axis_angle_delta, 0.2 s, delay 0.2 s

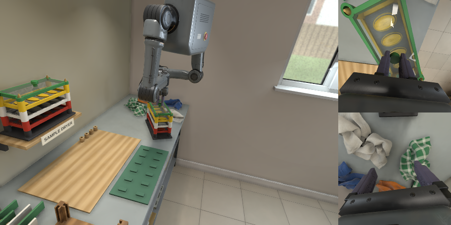R 339 -260 982, 0 0 -100, 57 82 0, 94. L 157 -58 1012, -1 -1 -100, -97 -25 1, 25. Base. Camera -461 1052 1546, 39 -81 -43, -87 -48 11

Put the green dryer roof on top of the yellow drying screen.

right position: 0.0 0.0 0.0
left position: 0.1 -0.1 -0.5; rotation: -0.25 -0.92 0.29 0.3; gripper: 4.4
base: 0.0 0.0 0.0
